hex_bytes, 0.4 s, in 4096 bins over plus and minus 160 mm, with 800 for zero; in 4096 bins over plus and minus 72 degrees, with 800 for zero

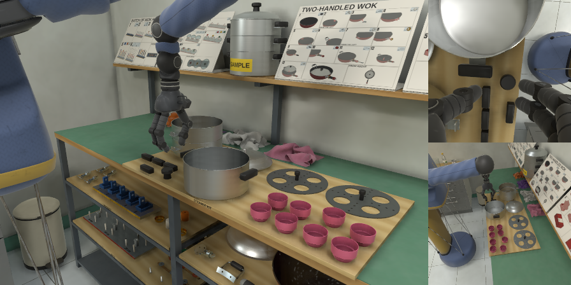R -139 335 1037, 0 100 0, -70 0 -72, 54, tips 0 -39 177, 15 39 178, -15 36 178. Camera 473, 0 31 95, 100 0 0

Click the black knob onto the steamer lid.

7978A79BB800800801AFE80080A8018007F28008007FC801
